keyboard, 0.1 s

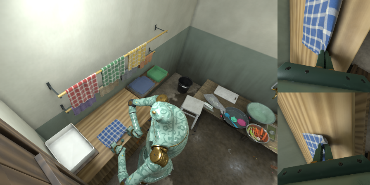R -62 1446 693, -51 73 45, 54 69 -48, 8. L -204 1447 532, -50 73 46, 56 68 -47, 3. Base. Camera 2275, 3 76 65, 100 -4 0

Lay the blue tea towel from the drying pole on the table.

R> d1 s2 x3 L> s1 z2
